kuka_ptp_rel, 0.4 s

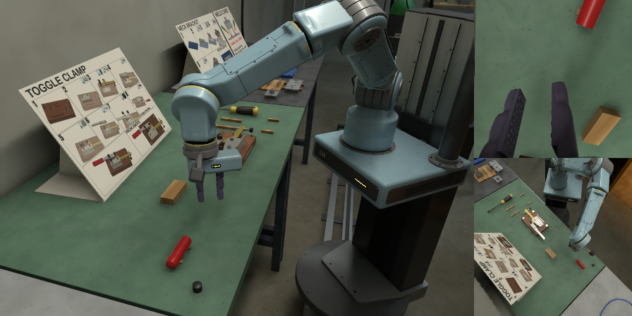R joints -38 53 -42 80 26 73 64, 648 183 938, 2 13 -99, 99 -16 0, 28. Torso joints 523. Base. Camera 823 767 1363, -34 -80 -49, -92 39 1

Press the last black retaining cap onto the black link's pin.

PTP_REL {A1 -4.45, A2 9.66, A3 -7.97, A4 -16.67, A5 4.46, A6 6.78, A7 33.95}
GRIP(29.0)
